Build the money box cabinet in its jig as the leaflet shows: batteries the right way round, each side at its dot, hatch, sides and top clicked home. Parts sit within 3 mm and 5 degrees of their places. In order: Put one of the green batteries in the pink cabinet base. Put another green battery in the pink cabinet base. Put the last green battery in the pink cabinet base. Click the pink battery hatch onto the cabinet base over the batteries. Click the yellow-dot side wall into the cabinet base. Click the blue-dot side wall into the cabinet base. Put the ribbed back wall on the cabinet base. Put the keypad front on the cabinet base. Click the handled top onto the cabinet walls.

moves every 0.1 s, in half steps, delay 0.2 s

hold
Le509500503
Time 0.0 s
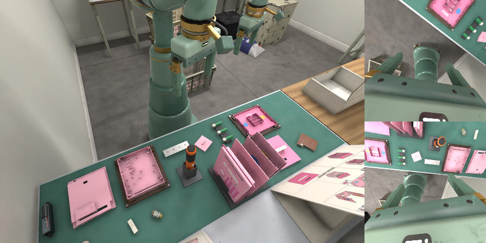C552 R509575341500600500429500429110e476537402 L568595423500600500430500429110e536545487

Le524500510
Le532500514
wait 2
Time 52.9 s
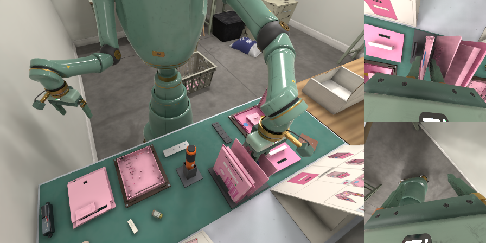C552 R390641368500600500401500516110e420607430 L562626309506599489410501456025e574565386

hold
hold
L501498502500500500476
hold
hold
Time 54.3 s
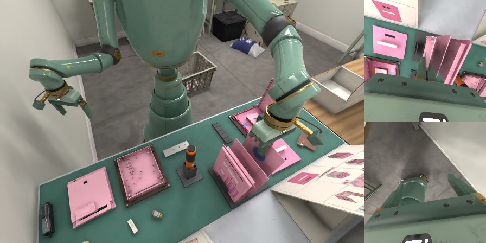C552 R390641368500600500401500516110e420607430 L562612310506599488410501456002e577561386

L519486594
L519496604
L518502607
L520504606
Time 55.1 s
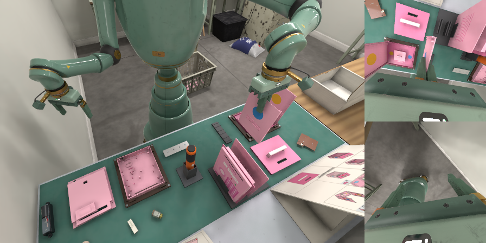C552 R390641368500600500401500516110e420607430 L569607348507599487410501456002e605554413

L511534565
L507542541
L504544524
L502538510
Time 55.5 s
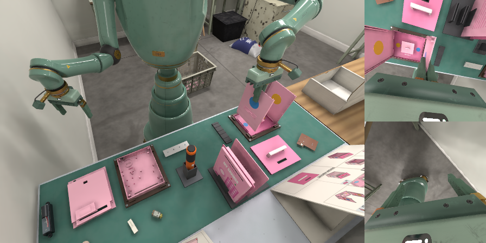C552 R390641369500600500401500516110e420607430 L572613364507599488410501456002e612546425

L501526504
L498514501
hold
hold
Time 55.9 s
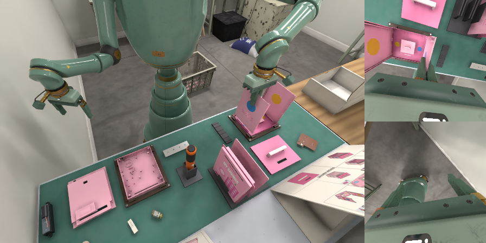C552 R390641368500600500401500516110e420607430 L572620366506599489410501456002e612547426

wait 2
L502500499
L502506499
L502510499
L500510500
L500510500
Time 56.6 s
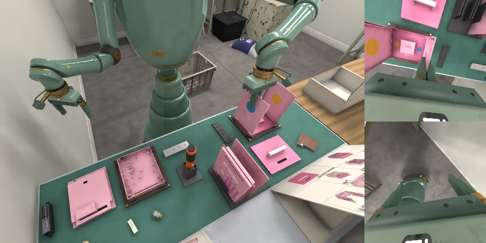C552 R390641368500600500401500516110e420607430 L572621365506599489410501456002e612548426

L500510500
L500510500
L500512500
L500512500
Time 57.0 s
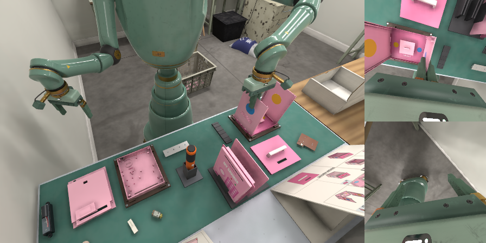C552 R390641368500600500401500516110e420607430 L572624365506599489410501456002e612549426

L500510500
L500510500
L500510500
hold
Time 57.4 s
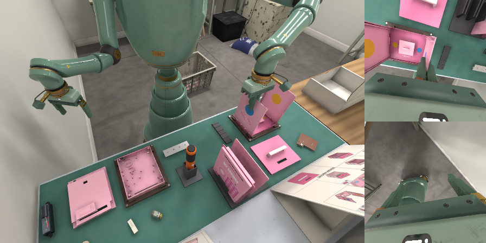C552 R390640369500600500401500516110e420606430 L572625365506599489410501456002e612549425

L500500500
hold
hold
hold
hold
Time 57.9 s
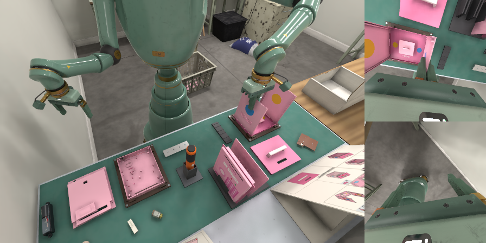C552 R390641368500600500401500516110e420607430 L572625365506599489410501456002e612549426

hold
L499500498500500500523
hold
hold
L501500502
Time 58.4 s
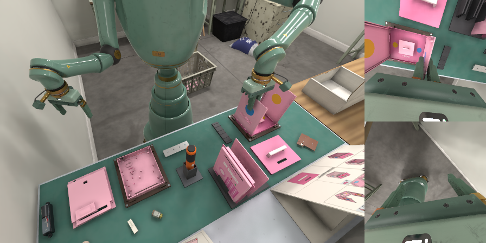C552 R390640369500600500401500516110e420607430 L572625365506599489410501456024e612549425

L501492502
L501476502
L500454500
L500434500
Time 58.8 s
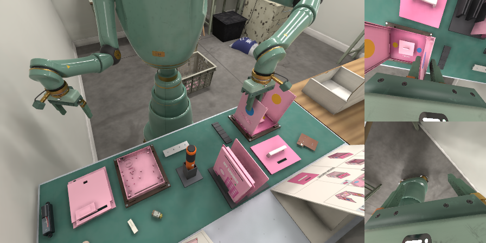C552 R390641368500600500401500516110e420607430 L572624365506599489410501456025e612549425

L497426492
L492432479
L486448456497500500500
L478466430496500498500
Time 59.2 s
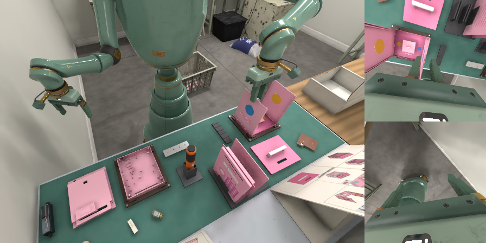C552 R390640369500600500401500516110e420607430 L572611364506599488410501456025e613545427

L472482410495500496500
L470492401492500496500
L468498398492500496500
L468500398492500496500
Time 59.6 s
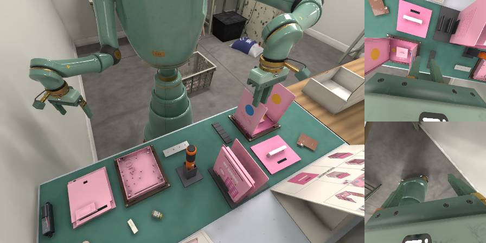C552 R390641368500600500401500516110e420607430 L567605348508599486410501456025e607552416

L468500398492500496500
L468500398491500497500
L468502398491500497500
L467506401492500496500
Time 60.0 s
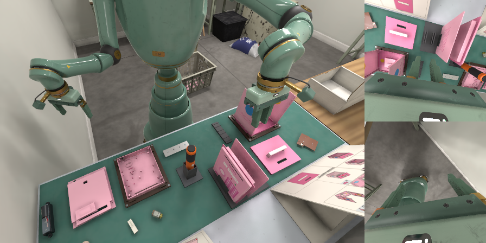C552 R390641368500600500401500516110e420607430 L561605327510598481410501456025e595559400

L471518413492500496500
L480532436
L490546461
L497562482
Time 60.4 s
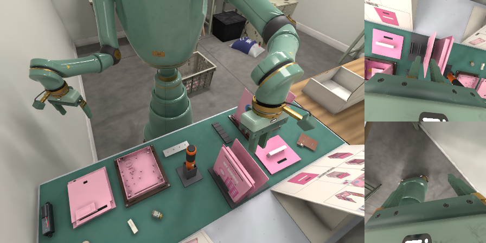C552 R390641368500600500401500516110e420607430 L555607307512597478410501456025e578561387

L499568496
L500562500
L501550502
L501536502
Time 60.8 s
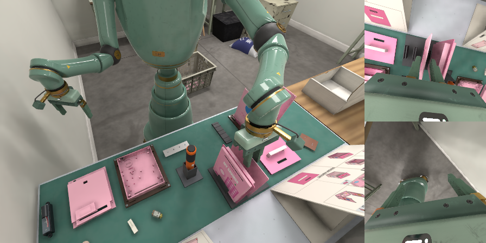C552 R390641368500600500401500516110e420607430 L554620304512597477410501456025e571565385

L501522502
L501510502
hold
hold
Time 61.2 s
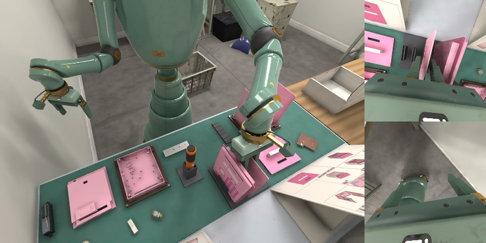C552 R390641368500600500401500516110e420607430 L554626304512596476410501456025e570569385

hold
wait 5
L501498502500500500476
hold
hold
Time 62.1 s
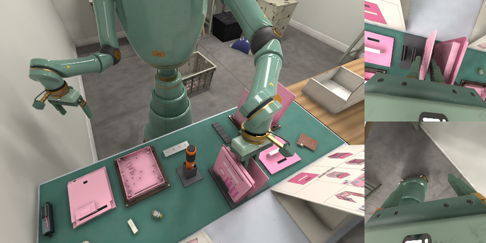C552 R390641368500600500401500516110e420607430 L554627304512596476410501456024e570569385

hold
L501488502
L501466502
L501440502
L501418502
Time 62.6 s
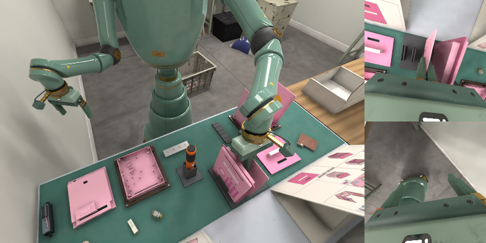C552 R390641368500600500401500516110e420607430 L554626304512596476410501456002e570569386

L504404502
L505396507
L508394511500504500500
L514394520500512500500e532452504
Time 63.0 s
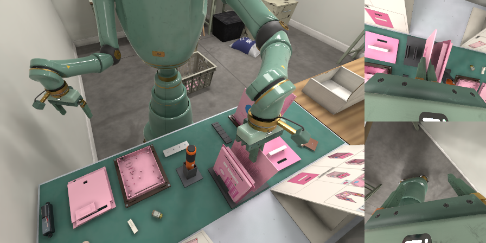C552 R390641368500600500401500516110e420607430 L554610304512596476410501456002e573563385

L522400528500526500500
L529408541500544500500
L534422549501556502500
L539438556503562500500
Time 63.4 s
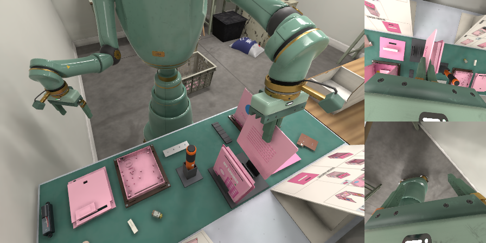C552 R390641368500600500401500516110e420606430 L557589308510596474406500465002e580554386

L542456561503564500500
L542468564500564500500
L543478565500564500500
L544488567503564500500
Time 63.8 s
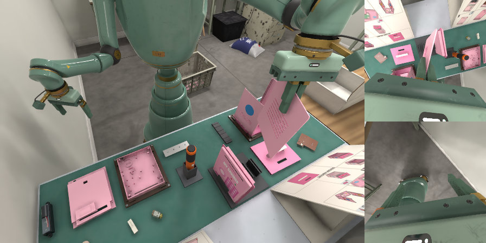C552 R390641368500600500401500516110e420607430 L565576319498596473400500507002e592550395

L546494570503564500500
L548496572503564500500
L551498574500562500500
L554498577500562500500
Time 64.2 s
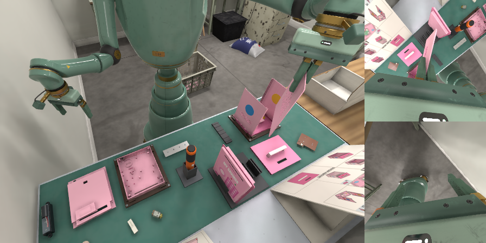C552 R390641368500600500401500516110e420607430 L574573333487596477414500551002e603548408

L555500579503556500500
L550504572503544500500
L542510561500530500500
L534516549500516500500
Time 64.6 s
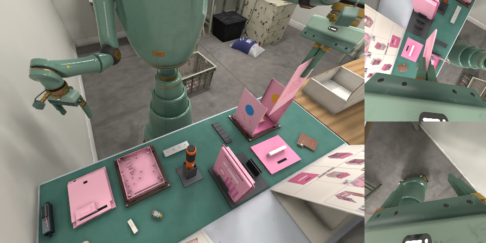C552 R390641368500600500401500516110e420607430 L585572349478596485443500582002e612543424

L525520536
L514524520
L507520510
hold
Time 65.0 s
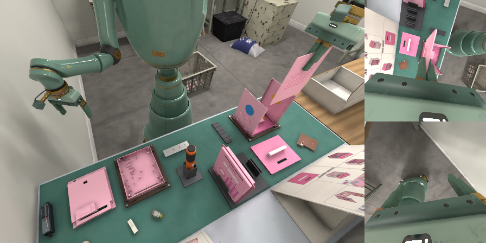C552 R390640369500600500401500516110e420607430 L592576359476596488456500590002e615532436

L501500502
hold
hold
L500500500
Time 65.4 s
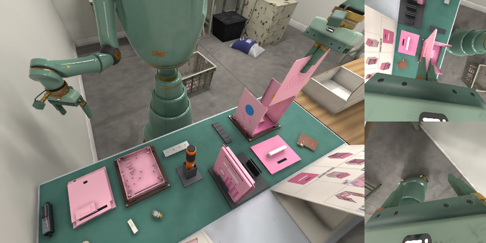C552 R390641368500600500401500516110e420607430 L593578360476596489456500590002e615531438

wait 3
L498500501
L498504501
L497510500
L497510500
L498510501
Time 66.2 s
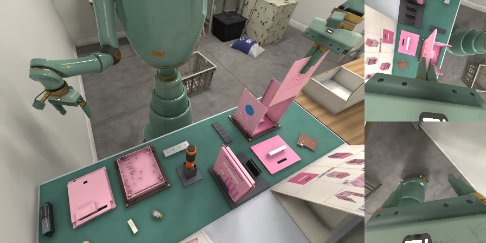C552 R390641368500600500401500516110e420607430 L593579360476596489456500590002e615531438

L500510503
L500510503
L500508500
L500504500
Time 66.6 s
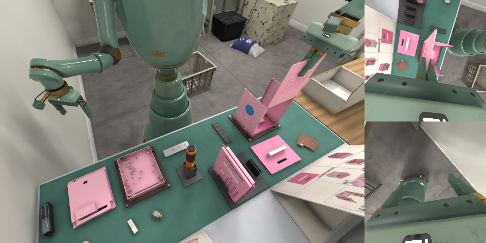C552 R390641368500600500401500516110e420607430 L593582360476596489456500590002e615531438

hold
hold
L500520503
L500542503
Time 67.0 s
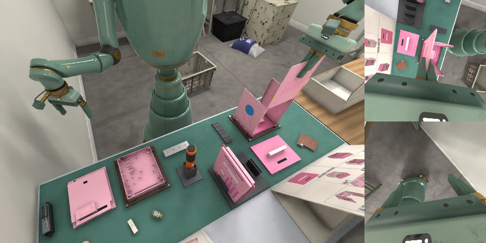C552 R390641368500600500401500516110e420607430 L593583360476596489456499590002e615531438

L501558502
L501566502
L500572503
L498572501
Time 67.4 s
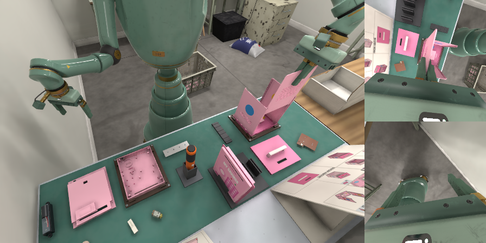C552 R390641368500600500401500516110e420607430 L593592360476596489456499590002e615531438

L500572500
L501572502
L500570503
L498566501
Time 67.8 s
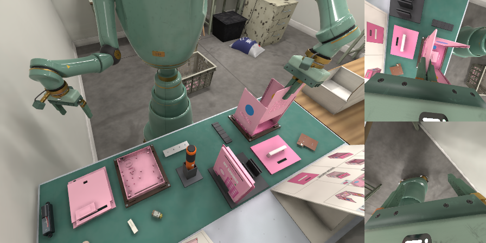C552 R390641368500600500401500516110e420607430 L593608360476596489456499590002e615535436

L498558501
L501548502
L501534502
L500522500
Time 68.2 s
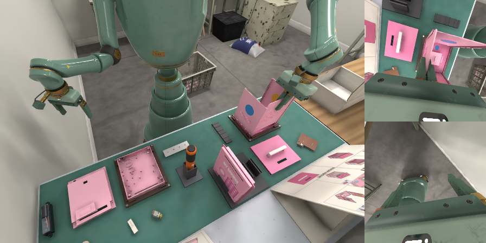C552 R390641368500600500401500516110e420607430 L593622360476596489456500590002e614540433

L498512501
hold
hold
hold
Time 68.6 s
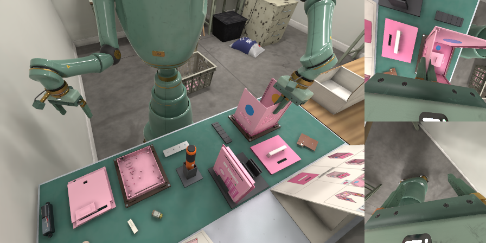C552 R390640369500600500401500516110e420606430 L593626360476596489456500590002e614542432

L501500502500500500540
L501500502500500500540
L500496500500500500524
hold
L498496501
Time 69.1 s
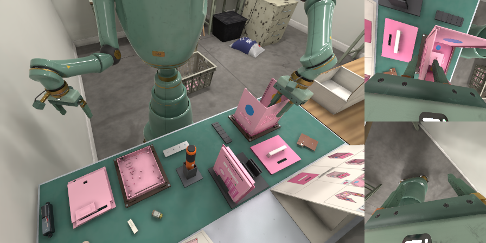C552 R390641368500600500401500516110e420607430 L593626361476596489456500590042e614542432

L498492501
L500476500
L500458500
L500436500
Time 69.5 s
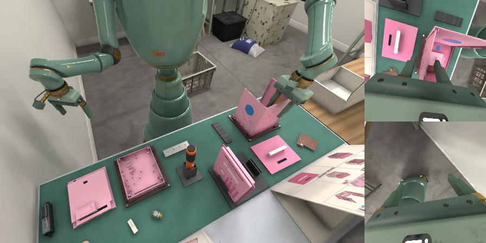C552 R390641368500600500401500516110e420607430 L593625361476596489456500590046e614541432

L496422498501496502500
L483426483501484502500
L468440461501472502500
L450464439500456503500
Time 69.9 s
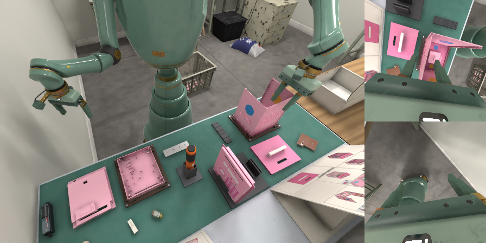C552 R390641368500600500401500516110e420607430 L592613360476596488455500589046e615537435

L438482421498444501500
L432494416497438502500
L434498419497434502500
L438498421497432502500
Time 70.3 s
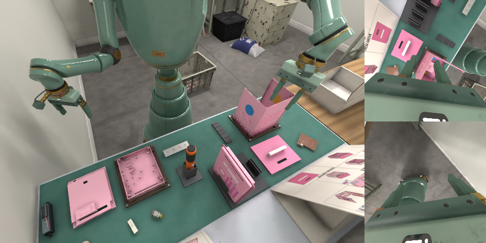C552 R390640369500600500401500516110e420607430 L583604348480596482431499572046e613543428

L440498425496434501500
L440500425496434501500
L440502425497432500500
L438500421496432498500
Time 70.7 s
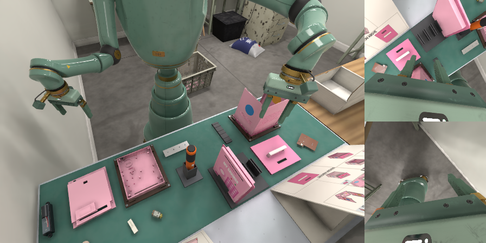C552 R390640368500600500401500516110e420607430 L570604332490595472405499532046e605555413

L434500419496434498500
L431502419496440498500
L432506420496446498500
L442520431496462498500
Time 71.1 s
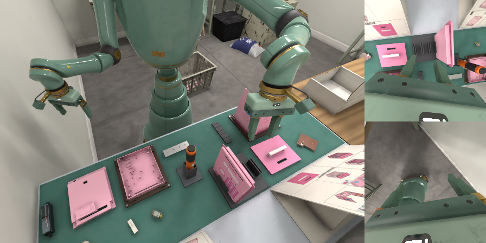C552 R390640368500600500401500516110e420607430 L557604315505595469401500483046e588561395

L453536447496480498500
L474554469
L490570490
L500572500
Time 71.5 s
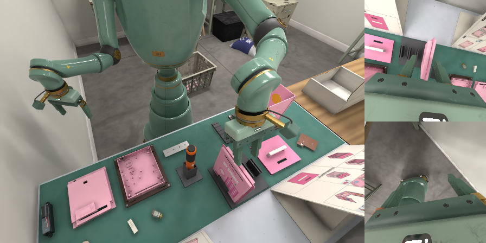C552 R390641368500600500401500516110e420607430 L545608300515594471410501456046e567562382

L501562502
L501546502
L501532502500500500500
L501518502
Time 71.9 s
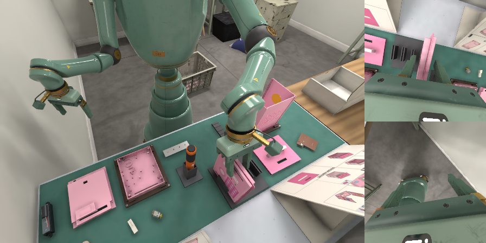C552 R390641368500600500401500516110e420607430 L544622298516594470410501456046e563567382

hold
hold
hold
hold
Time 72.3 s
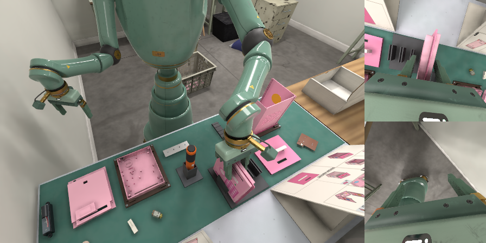C552 R390641368500600500401500516110e420607430 L544626298516594470410501456046e562568382

L501500502500500500460
L501500502500500500460
L500498500500500500468
hold
L501484502
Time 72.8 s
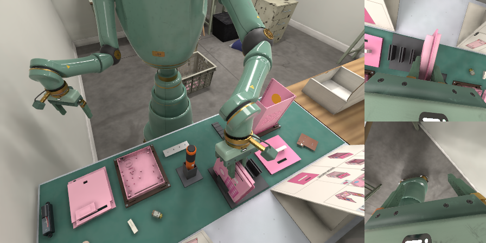C552 R390641368500600500401500516110e420607430 L544626298515594470410501456024e562568382

L501462502e512480496
L503434500
L502410503
L501394504
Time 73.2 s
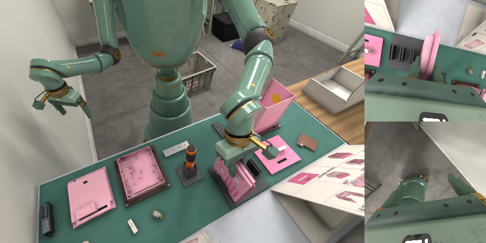C552 R390641368500600500401500516110e420607430 L544623298515594470410500456024e563567382

L501390509
L507390517
L514392527
L519398541500510500500
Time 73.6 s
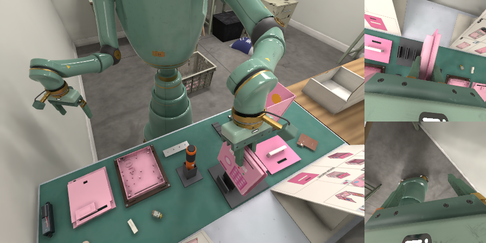C552 R390641368500600500401500516110e420607430 L544603299516594470410501456024e567559380

L523406554500524500500
L529420570501540502500
L536438582501550502500
L540458592501558502500
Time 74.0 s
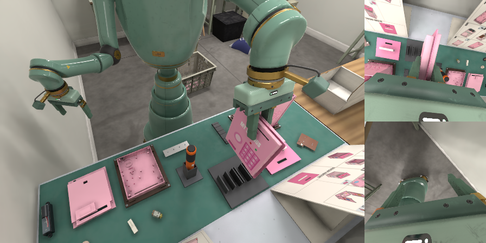C552 R390641368500600500401500516110e420607430 L548582307513594468407501463024e576552383

L540474596502562499500
L539484597502564499500
L539492597503566500500
L540496599503566500500
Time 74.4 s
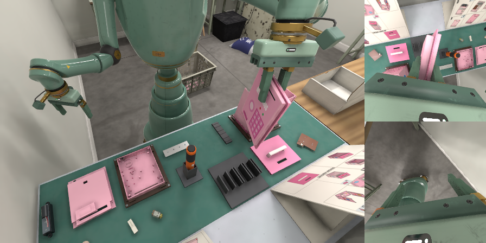C552 R390641368500600500401500516110e420607430 L555573325499594466400500502024e595550398

L540498599501566502500
L539498602500566500500
L540496603502564499500
L542496605502560499500
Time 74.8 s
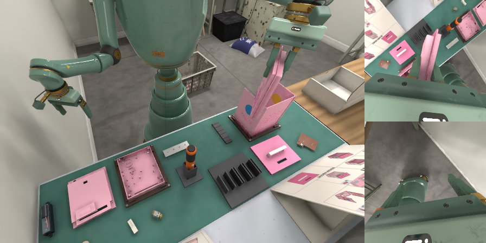C552 R390641368500600500401500516110e420607430 L563572346484594470412500548024e609545419

L542496605502556499500e512414618
L541498598500546500500e500436605
L538500586500534500500
L533508572502520499500
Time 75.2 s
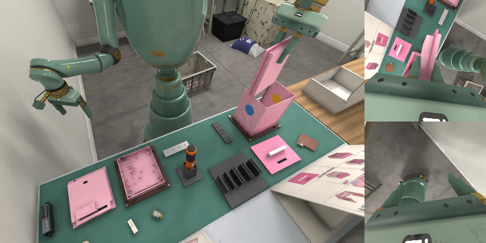C552 R390641368500600500401500516110e420607430 L572572367473594481441500581024e615527444

L526516558502510499500
L516522540
L510524525
L505518511
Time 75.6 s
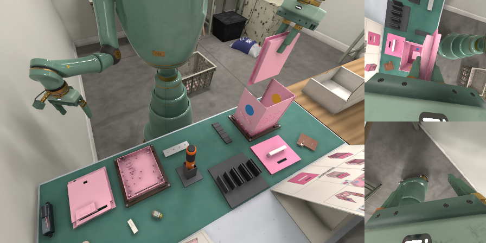C552 R390641369500600500401500516110e420606430 L578574382470594485455500589024e614520460

hold
hold
hold
hold
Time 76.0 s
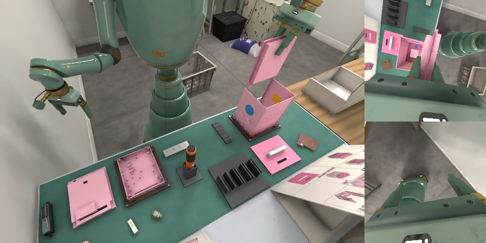C552 R390641368500600500401500516110e420606430 L580578386470594486456500590024e613519464

hold
L501500502
L501506502
L501508502
L498508501
L498508501
